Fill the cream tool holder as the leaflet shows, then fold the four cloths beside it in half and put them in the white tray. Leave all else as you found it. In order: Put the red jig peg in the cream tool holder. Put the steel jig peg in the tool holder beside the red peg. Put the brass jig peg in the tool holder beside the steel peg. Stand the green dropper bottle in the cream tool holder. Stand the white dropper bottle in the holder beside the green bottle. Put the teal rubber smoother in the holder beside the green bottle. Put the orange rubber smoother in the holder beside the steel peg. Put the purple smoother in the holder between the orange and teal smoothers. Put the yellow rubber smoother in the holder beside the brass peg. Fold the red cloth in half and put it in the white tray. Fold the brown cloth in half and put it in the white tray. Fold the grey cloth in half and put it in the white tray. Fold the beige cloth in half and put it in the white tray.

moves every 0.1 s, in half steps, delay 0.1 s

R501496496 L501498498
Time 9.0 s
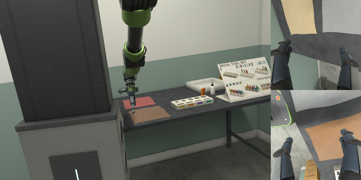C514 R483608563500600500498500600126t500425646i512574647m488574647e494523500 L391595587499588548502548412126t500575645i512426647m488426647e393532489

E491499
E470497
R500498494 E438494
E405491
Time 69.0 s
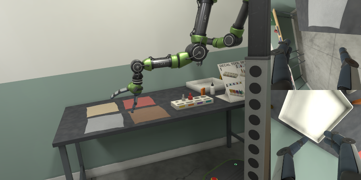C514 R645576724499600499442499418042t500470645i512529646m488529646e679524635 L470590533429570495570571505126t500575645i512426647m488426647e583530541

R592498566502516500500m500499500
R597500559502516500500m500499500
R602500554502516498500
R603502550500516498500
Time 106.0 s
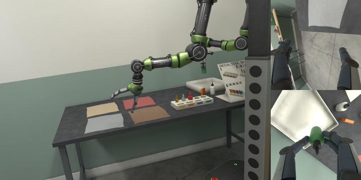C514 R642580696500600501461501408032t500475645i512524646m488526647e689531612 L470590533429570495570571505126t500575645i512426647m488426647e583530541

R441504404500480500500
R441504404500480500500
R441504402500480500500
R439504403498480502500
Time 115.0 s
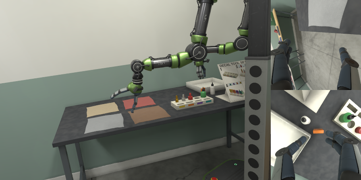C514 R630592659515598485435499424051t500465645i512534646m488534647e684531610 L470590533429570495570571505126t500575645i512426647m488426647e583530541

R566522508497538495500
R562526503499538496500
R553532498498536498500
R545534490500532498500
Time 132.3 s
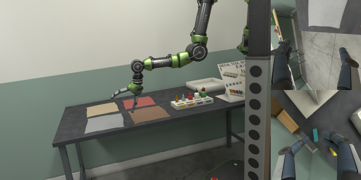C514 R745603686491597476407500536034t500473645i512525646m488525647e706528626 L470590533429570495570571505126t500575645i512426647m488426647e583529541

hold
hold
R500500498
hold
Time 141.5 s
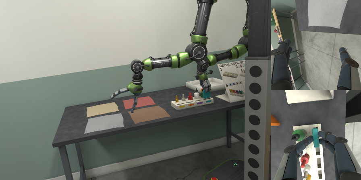C514 R618608608526597504521498402010t500486645i512513646m488513646e690532601 L470590533429570495570571505126t500575645i512426647m488426647e583530541

R502504498
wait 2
R502500500
R502502500
R502506500
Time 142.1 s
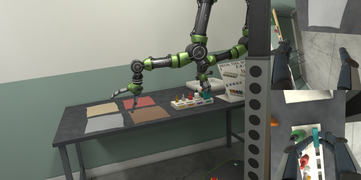C514 R618609608526597503520497402010t500486645i512513646m488513646e689532601 L470590533429570495570571505126t500575645i512426647m488426647e583530541

R504508499
R504510499
R502512498
R502516498
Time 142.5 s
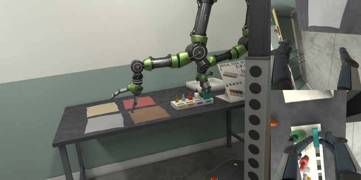C514 R618610608526597503520497402010t500486645i512513646m488513646e689532601 L470590533429570495570571505126t500575645i512426647m488426647e583530541

R502518498
R502520500
R502518500
R504516501
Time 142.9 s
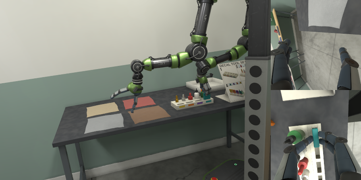C514 R618614608526597503520497402010t500486645i512513646m488513646e688532600 L470590533429570495570571505126t500575645i512426647m488426647e583530541

R504512499
hold
hold
hold
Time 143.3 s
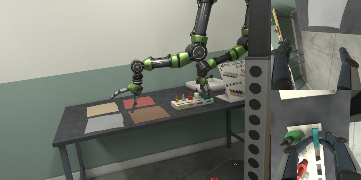C514 R618615608526597503520497402010t500486645i512513646m488513646e687531600 L470590533429570495570571505126t500575645i512426647m488426647e583529541

R502500500
Rt500508498i500492497m500492497
Rt500503499i500497499m500497499
Rt500499500i500501500m500501500
Rt500498500i500502500m500502500
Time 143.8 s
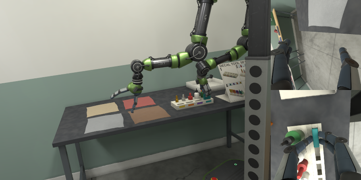C514 R618615608526597503520497402011t500485645i512513646m488513646e687531600 L470590533429570495570571505126t500575645i512426647m488426647e583530541

Rt500497500i500503500m500503500
Rt500497500i500504500m500504500
hold
Ri500503500
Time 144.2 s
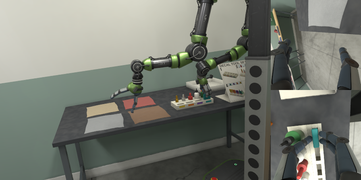C514 R618616608526597503520497402018t500482645i512517646m488517646e687531600 L470590533429570495570571505126t500575645i512426647m488426647e583530541

Rt500499500i500502500m500502500
Rt500498500
Ri500501500
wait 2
R502478498
R502456498
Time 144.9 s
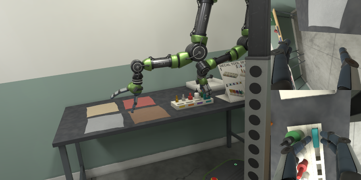C514 R618616608526597503520497402023t500479645i512520646m488520646e687531600 L470590533429570495570571505126t500575645i512426647m488426647e583530541

R502428498502498500500
R504412501504500501500i500501500m500501500
R501398506504504503500
R498398512501512504500t500498500i500501500m500501500
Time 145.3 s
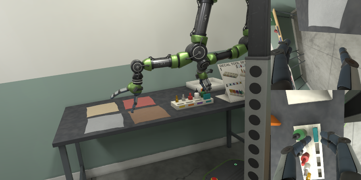C514 R617603608525597504520499402024t500479645i512520646m488520646e690532601 L470590533429570495570571505126t500575645i512426647m488426647e583530541

R496420522499522506500i500501500m500501500
R492450531497532507500t500498500i500502500m500502500
R491474535497538507500
R491486537496540509500t500499500i500502500m500502500
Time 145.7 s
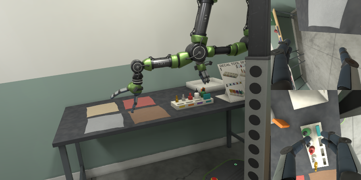C514 R616591612522598500507498400027t500477645i512522647m488522647e692532601 L470590533429570495570571505126t500575645i512426647m488426647e583530541

R491490537494540509500t500499500
R493490537494540509500t500498500i500502500m500502500
R493490537494540509500
R493490537496540509500t500498500i500502500m500502500
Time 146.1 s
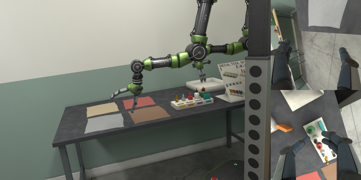C514 R614589619515598492483494402031t500476645i512524647m488524647e689532602 L470590533429570495570571505126t500575645i512426647m488426647e583530541

R491490537496540509500
R491492537496542509500t500498500
R493492537496542509500t500499500i500501500m500501500
R495494536496540509500t500499500
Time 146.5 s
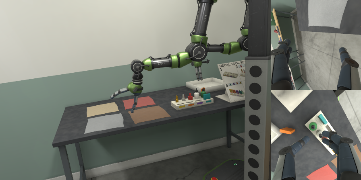C514 R612587625507599486460490409034t500474645i512525647m488525647e687531603 L470590533429570495570571505126t500575645i512426647m488426647e583530541

R500496535496540509500
R506502534498540510500
R510506532501542508500
R514508533501542506500
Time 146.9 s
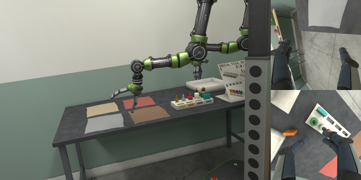C514 R611587631497599484439485422035t500473645i512526647m488526647e686531605 L470590533429570495570571505126t500575645i512426647m488426647e583530541

R515510531501542504500
R515510531501540504500
R515512531501540506500
R515510531501540506500
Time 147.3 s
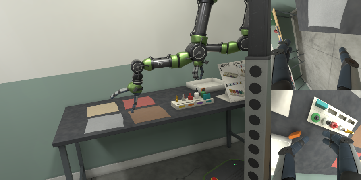C514 R613589637490599486422484439035t500473645i512526647m488526647e686531605 L470590533429570495570571505126t500575645i512426647m488426647e583530541

R515510531501542506500
R515510531501542506500
R515512531501542506500
R515512531503542507500
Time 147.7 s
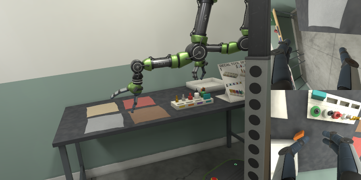C514 R615591642483598489410481460035t500473645i512526647m488526647e687531606 L470590533429570495570571505126t500575645i512426647m488426647e583530541

R515512531503542507500
R515512531501540504500
R515510531501540504500
R515510531501540506500
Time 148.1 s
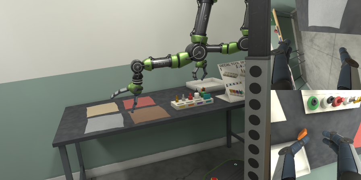C514 R617593648478598495404478483035t500473645i512526647m488526647e688531607 L470590533429570495570571505126t500575645i512426647m488426647e583530541

R515510531501542506500
R515512529501542506500
R515512527501542504500
R516516523502542502500
